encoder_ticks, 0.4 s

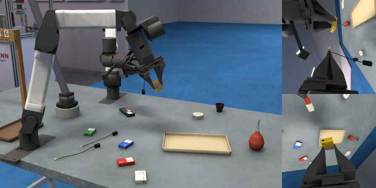R joints 33 15 75 64 98 84, 420 -45 194, 44 12 -89, 70 57 43, 29. L joints 64 -17 149 -42 150 66, 333 33 219, 100 -7 0, 3 40 -92, 1. Camera 794 -1046 479, -38 88 -29, 92 40 0
2420,2224,2896,2775,3161,3008,29,2773,1857,3745,1567,3751,2804,1

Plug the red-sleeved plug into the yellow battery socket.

2416,2224,2891,2779,3154,3012,19,2745,1990,3676,1504,3721,2803,0
